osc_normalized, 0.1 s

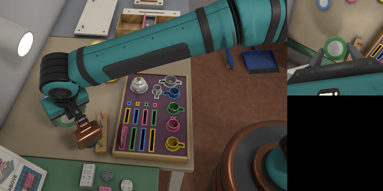R 835 81 97, 19 -19 -96, -73 -68 -1, 75. Camera 560 505 731, 8 -64 -77, -99 -12 0

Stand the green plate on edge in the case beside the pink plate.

[-0.066, -0.002, 0.026, 0.071, 0.039, -0.183, -0.25]
